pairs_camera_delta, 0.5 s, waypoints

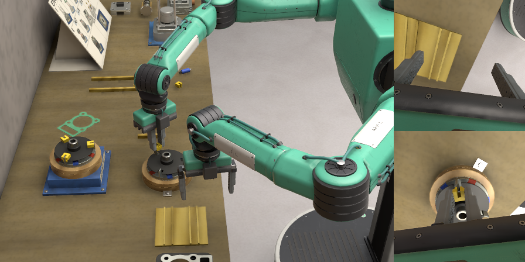R -110 35 1620, 2 80 60, 77 -39 50, 17. L 26 150 1464, 1 80 60, 98 -12 14, 110. Camera 1082, -1 -80 -60

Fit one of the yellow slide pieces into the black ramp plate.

R: position x=-1 y=+3 z=+0 rotation rx=+0.1 ry=-0.8 rz=-0.6 grip=-6 | L: position x=+0 y=+0 z=+0
